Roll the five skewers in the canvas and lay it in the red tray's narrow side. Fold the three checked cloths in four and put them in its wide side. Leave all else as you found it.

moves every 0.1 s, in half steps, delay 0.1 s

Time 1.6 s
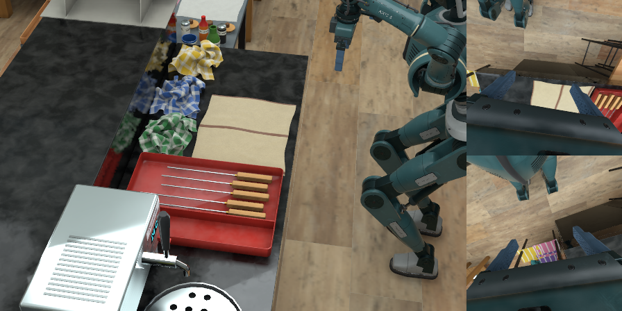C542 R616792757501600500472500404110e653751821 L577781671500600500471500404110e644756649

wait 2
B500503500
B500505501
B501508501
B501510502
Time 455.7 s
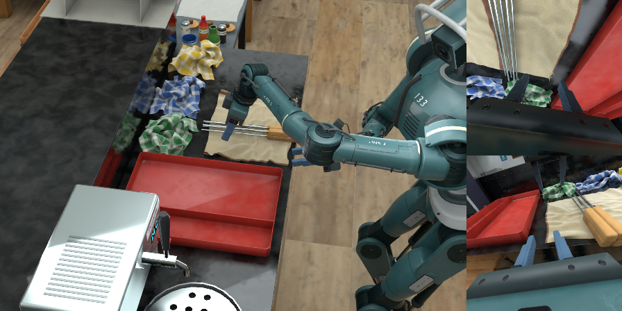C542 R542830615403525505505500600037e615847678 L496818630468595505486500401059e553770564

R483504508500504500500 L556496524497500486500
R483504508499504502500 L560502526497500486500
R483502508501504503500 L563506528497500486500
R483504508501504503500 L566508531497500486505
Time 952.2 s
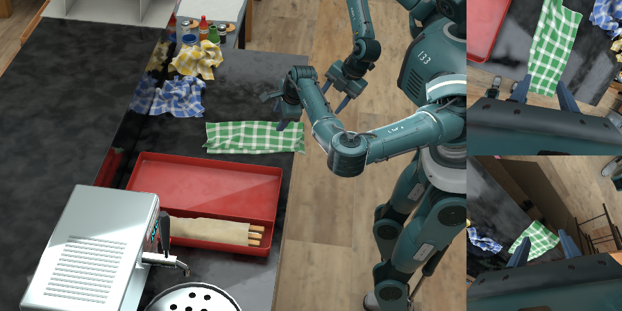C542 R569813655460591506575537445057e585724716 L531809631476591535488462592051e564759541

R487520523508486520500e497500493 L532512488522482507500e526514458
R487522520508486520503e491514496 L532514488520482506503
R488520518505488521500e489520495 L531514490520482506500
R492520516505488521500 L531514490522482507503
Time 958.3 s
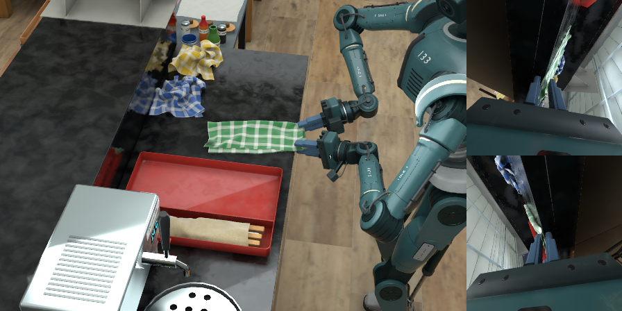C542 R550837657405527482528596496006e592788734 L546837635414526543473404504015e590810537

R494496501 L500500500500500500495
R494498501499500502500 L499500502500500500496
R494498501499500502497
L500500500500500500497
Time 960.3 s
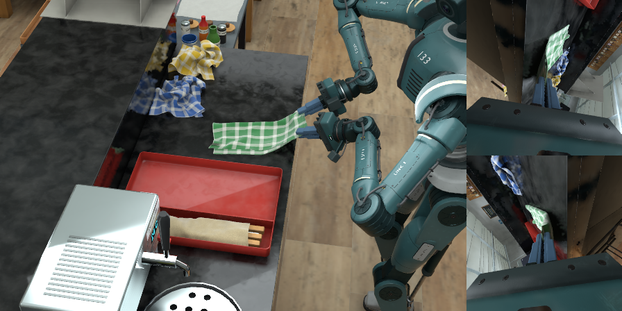C542 R549822657412545481546588493003e591776739 L545822634422545543453412507003e584803536

R485462497498500484500 L485462494496500485500
R485460497497502486500 L485460494496500485500
R485460497497502486500 L486462495497500486500
R485460497498500484500 L486462495497500486500
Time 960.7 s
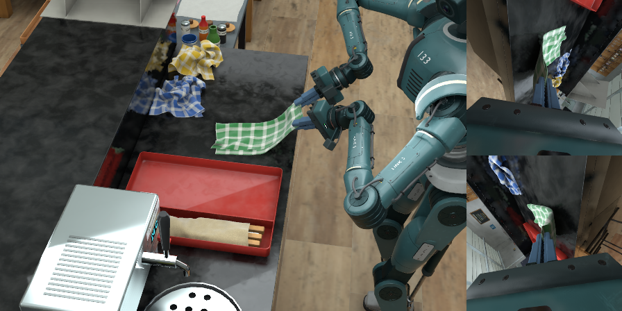C542 R546814656418554481556582492003e590767740 L542814633427554542444418508003e578796536

R485462497498500484500 L487462494496500485500
R486462495497500486500e498456499 L486462493497498486500e487482501
R486462495498500489500 L486462493498498489500e482464502
R485462494498500489500 L486462493498500489500
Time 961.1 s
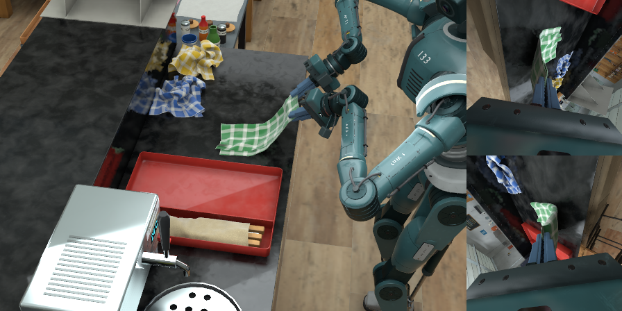C542 R543805655425562479565575491003e590758740 L539805632433562541435425509003e574790537

R483462493499500487500 L482462490496500488500
R483460493499500487500 L481462489496500488500
R484460492498500489500 L482460490498500489500
R482460490498502489500 L483460489498500489500
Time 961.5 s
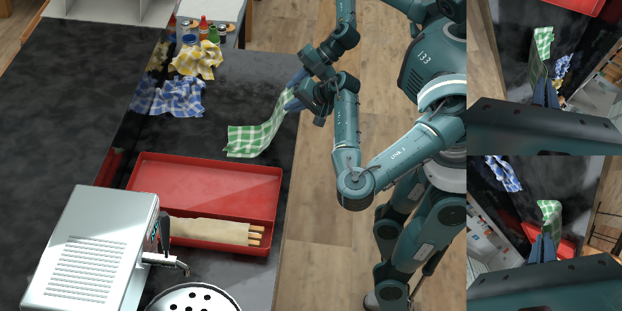C542 R539797653431569478572569490003e589750739 L535797630439569540429431511003e571782536

R481460489498502489500 L482460488498500489500
R482460490498500489500 L482460488498500489500
R483462489498500489500 L483460486498500489500
R483462489498500489500 L485460487498498489500
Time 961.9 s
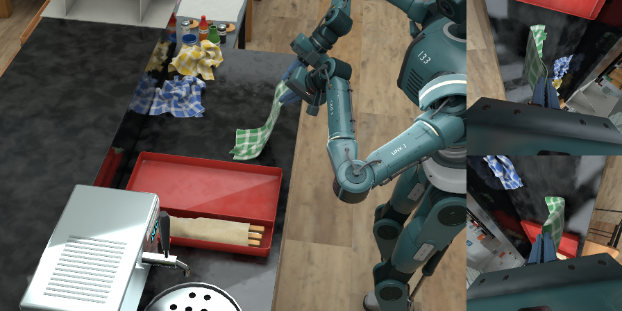C542 R535788651437574477577562489003e588745737 L532788627446574539423438511003e569776537

R486462488499500487500e495472482 L486462485498498489500
R489462488501500488500 L487462487498500489500
R492464487500500490500 L490464486498500489500
R493464488497500491500 L493464486498500489500
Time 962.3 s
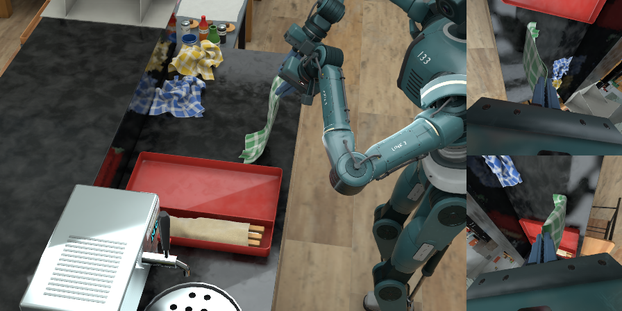C542 R532779648444579477583555489003e587739733 L529779624452579538418445512003e567770538

R493464488498502492500 L493464486498500492500
R493462486500500493500 L494462484497500493500
R494462484500500493500 L495462482497500493500
R494462484500500493500 L495460482498500492500
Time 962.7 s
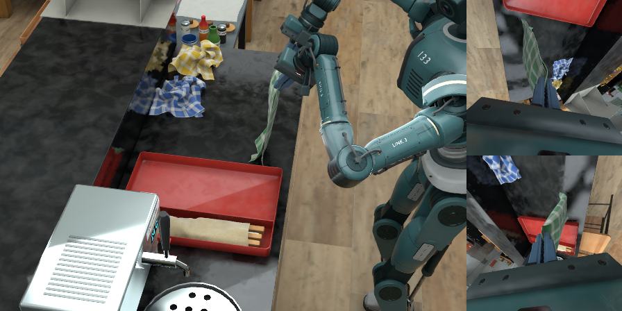C542 R531771644449583476586549488003e586736728 L528771621458583538414450513003e566766538

R494462484498500492500 L494462481498498492500
R497464483498500492500 L494464481497498493500
R497466483499500494500 L495464482497500493500
R496468485499502494500 L496468485498500492500
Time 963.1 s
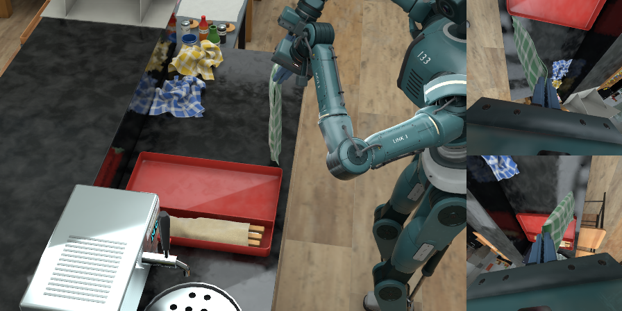C542 R530763640454585475589544488003e584732723 L527763617463585536411456513003e565761539

R496472488500502493500 L496472485500500493500
R497476491498500492500e499482480 L496476488499500494500e500478500
R497480491498500492500 L497480491497500493500e502476497
R499488494 L499488494499500494500e502484497
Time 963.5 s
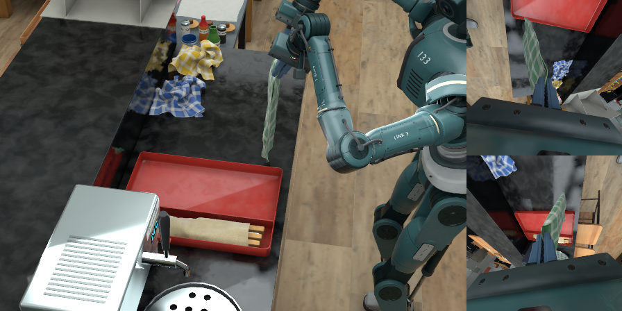C542 R529757638459588474591539487003e583729718 L526757614468587536409461513003e564756540

L499496497
hold
hold
hold
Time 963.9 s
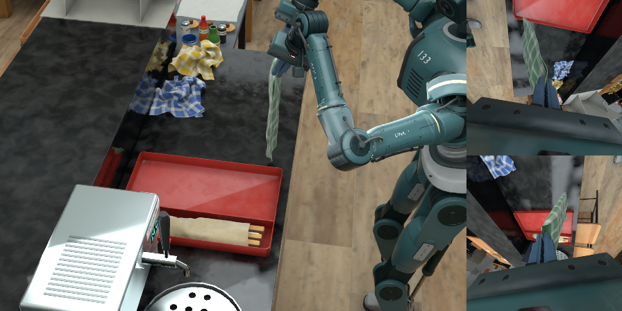C542 R529756637460588474592538487003e583727717 L526756614469588536408462513003e565754540

hold
R498498503
hold
R499500502
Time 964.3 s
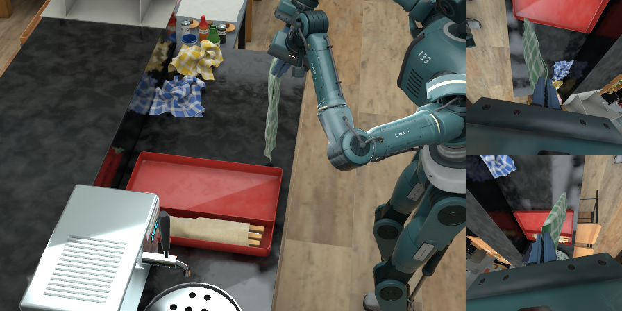C542 R529756637460588474592538487003e583727717 L526756614469588536408462513003e565754540

hold
hold
hold
hold
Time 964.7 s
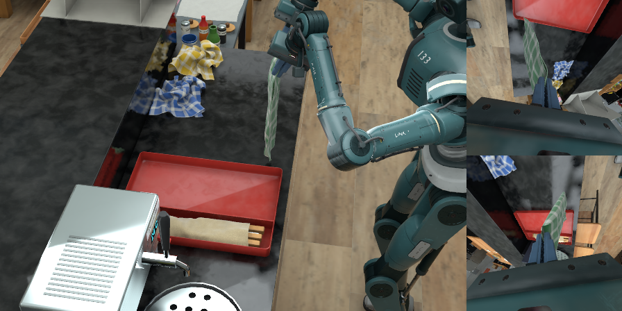C542 R529756637460588474592538487003e583727717 L526756614469588536408462513003e565754540

hold
hold
hold
B504504500
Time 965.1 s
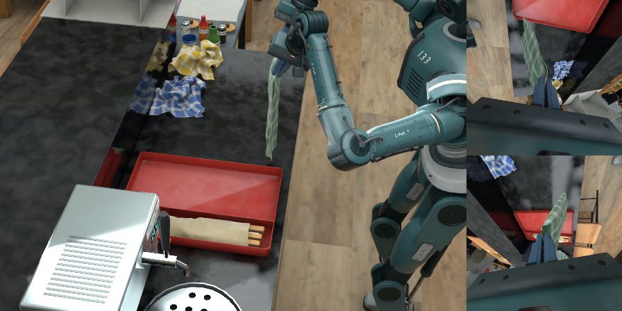C542 R529756637460588474592538487003e583728717 L526756614469588536408462513003e565754540

B512511500
B520519501
B526526501
B528528501
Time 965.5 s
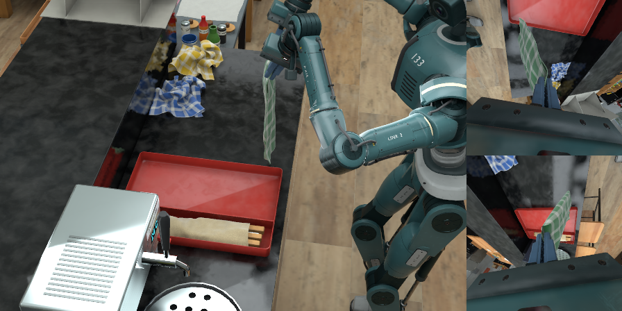C542 R522756632460588474592538487003e578728713 L519756609469588536408462513003e559754536

B526525501
B520519500
B511511500
hold
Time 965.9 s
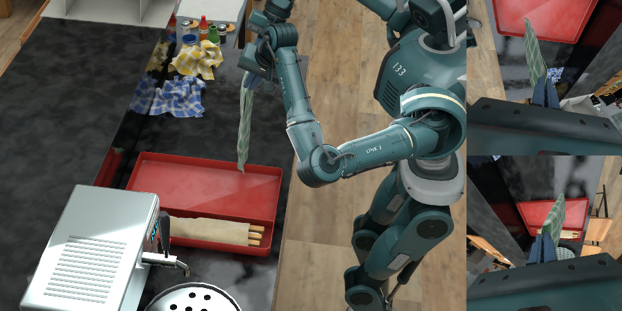C542 R510756623461588474592537487003e565728703 L507756600469588536408463513003e547754527

B500500500
B501501500
hold
B503503500
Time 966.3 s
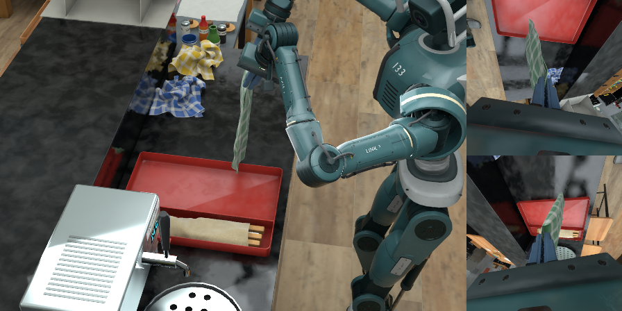C542 R510756623460588474592538487003e564727703 L507756600469588536408462513003e546754526

B504504500
B505505500
B505505500
B505505500
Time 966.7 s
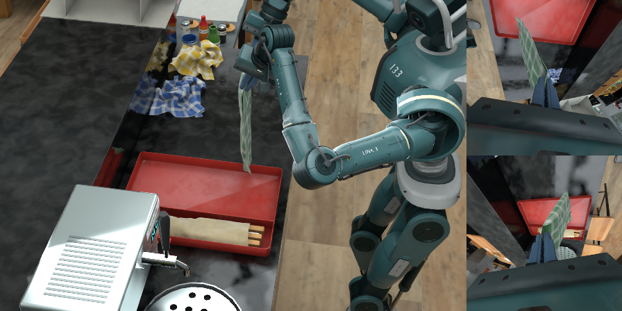C542 R508756622460588474592538487003e562728701 L505756598469588536408462513003e544754525

B506505500
B506506500
B506507501
B507507501
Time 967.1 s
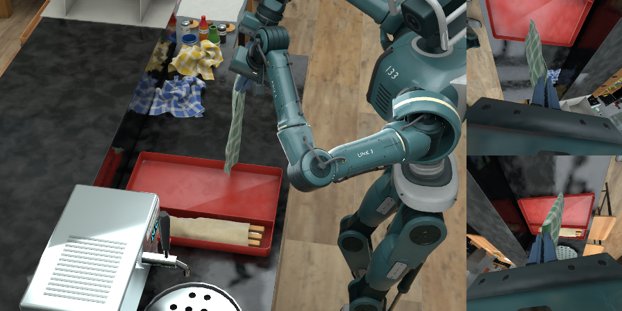C542 R505756620460588474592538487003e559728699 L502756596469588536408462513003e541754523

B508507500
B507507500
B507507500
B508507500
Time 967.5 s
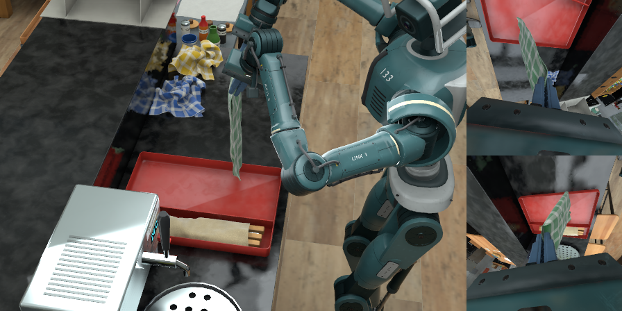C542 R502756617460588474592538487003e556728697 L499756594469588536408462513003e538754520

B508508500
B507508500
B507507500
B507506500
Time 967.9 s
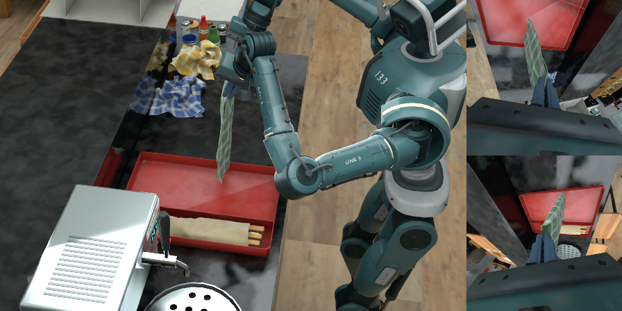C542 R498756614460588474592538487003e552728694 L495756591469588536408462513003e534754517

B507506501
B506506501
B506506500
B505506500
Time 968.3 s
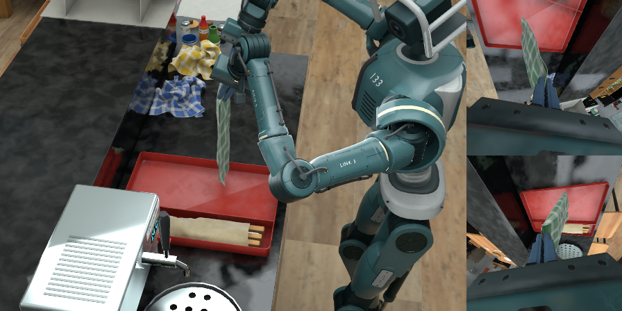C542 R494756611460588474592538487003e548728691 L491756588469588536408462513003e531754514

B505505500
B504504500
B503503500
B503503500
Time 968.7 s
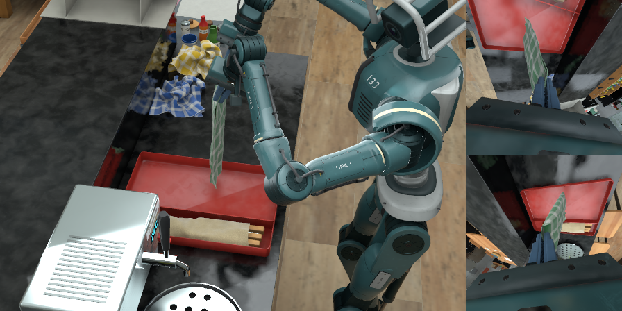C542 R492756609460588474592538487003e546728689 L489756586469588536408462513003e528754513

L501498498
B502501500
hold
hold
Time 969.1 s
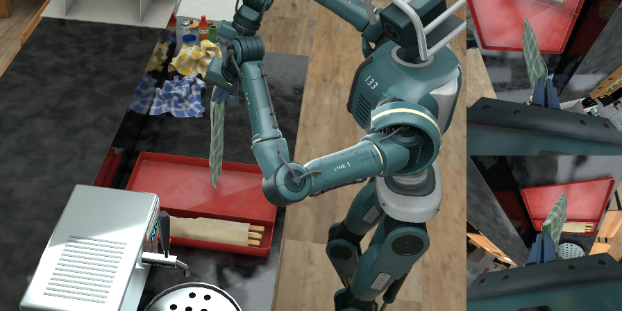C542 R491756609460588474592538487003e545728689 L488756585469588536408462513003e527754512

B500501500
hold
hold
B501501500
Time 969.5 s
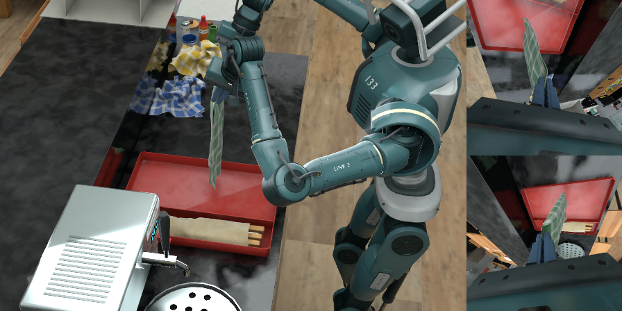C542 R491756608460588474592538487003e545728688 L488756585469588536408462513003e527754511

R501500503
B502502500
hold
B502502500
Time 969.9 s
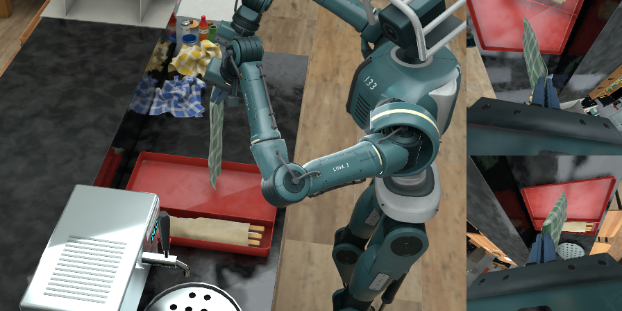C542 R490756608460588474592538487003e544728688 L487756585469588536408462513003e527754511

B503502500
B503503500
B502503500
B503503500
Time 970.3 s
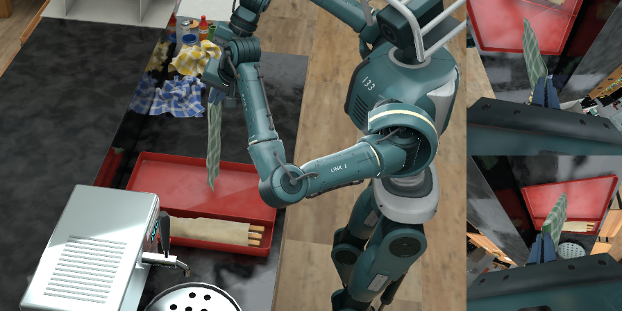C542 R489756607460588474592538487003e543728687 L486756584469588536408462513003e525754510

B503503500
B503503500
B503503500
B504503500
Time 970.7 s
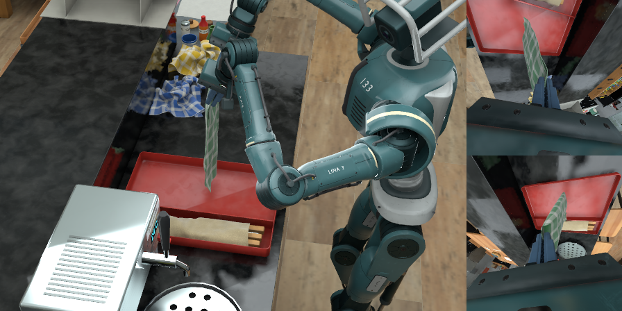C542 R488756606460588474592538487003e541728686 L484756583469588536408462513003e524754509

B504503501
B503504501
B503504500
B500499500
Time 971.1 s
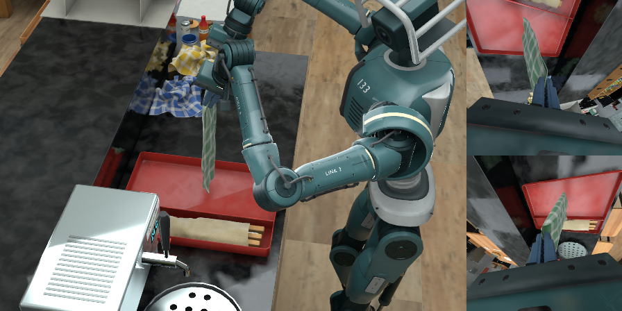C542 R486756605460588474592538488003e540728685 L483756581469588536408462513003e522754508

R500500500 L500500500
hold
hold
hold
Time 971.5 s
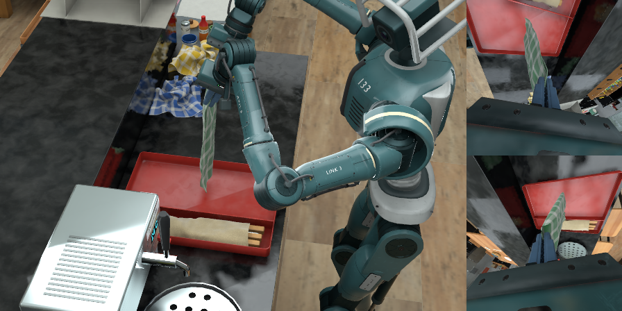C542 R486756605460588474592538487003e540728685 L483756582469588536408462513003e522754508

hold
hold
hold
hold
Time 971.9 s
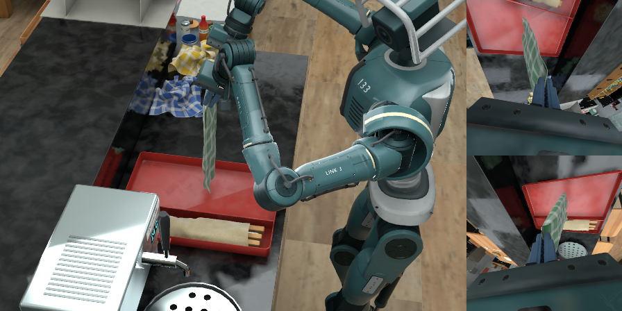C542 R486756605460588474592538488003e539727685 L483756582469588536408462513003e522754508

hold
R500500500
hold
L500500500
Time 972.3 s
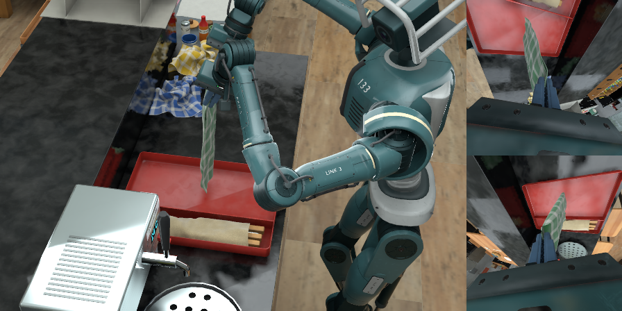C542 R486756605460588474592538488003e539727685 L483756582469588536408462513003e522754508

hold
hold
hold
B499499500
B497497500
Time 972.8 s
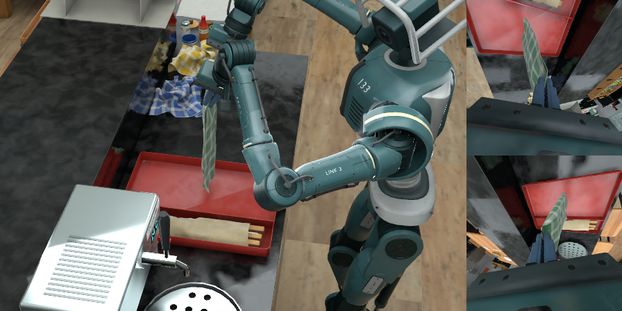C542 R486756605460588474592538488003e539727685 L483756582469588536408462513003e522754508

B496496500
B497497500
B501501500
hold
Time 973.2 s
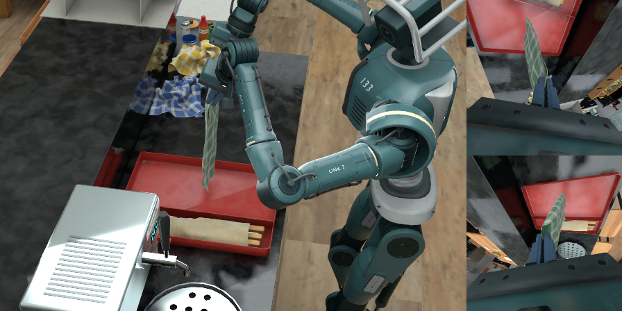C542 R488756606460588474592538488003e541727686 L485756583469588536408462513003e524754509

hold
hold
hold
hold
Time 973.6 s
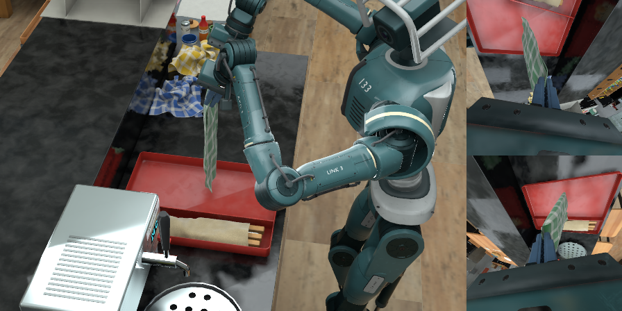C542 R487756606460588474592538488003e540727685 L484756582469588536408462513003e523754509

hold
hold
hold
hold
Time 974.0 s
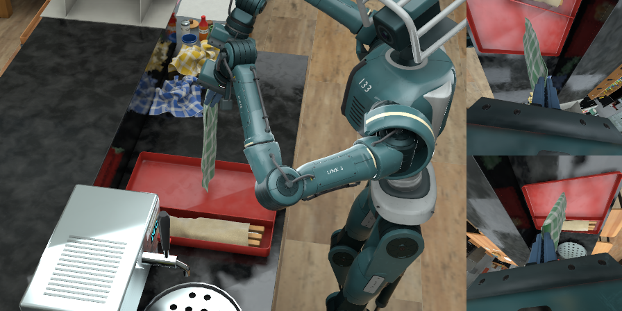C542 R487756606460588474592538488003e540727685 L484756582469588536408462513003e523754509

hold
hold
hold
hold
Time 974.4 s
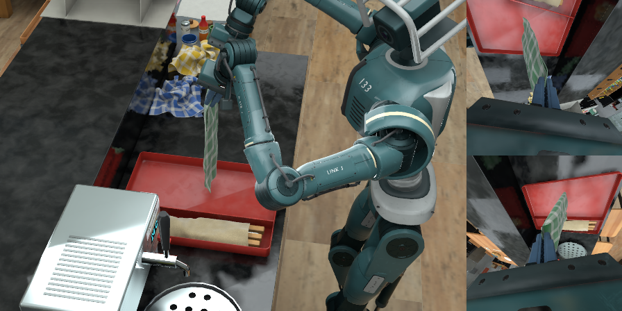C542 R487756606460588474592538488003e540727685 L484756582469588536408462513003e523754509

hold
hold
hold
R498502496503502499500 L498502496503502499500
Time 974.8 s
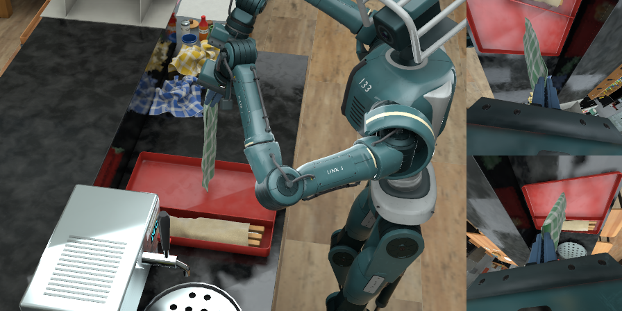C542 R487756606460588474592538488003e540727685 L484756582469588536408462513003e523754509

R497502491506502499500 L497506491506502499500
R496502485508504498500 L496508485508502498500
R497504483508504498500 L495510482508504498500
R495504482507504500500 L495512482506504499500
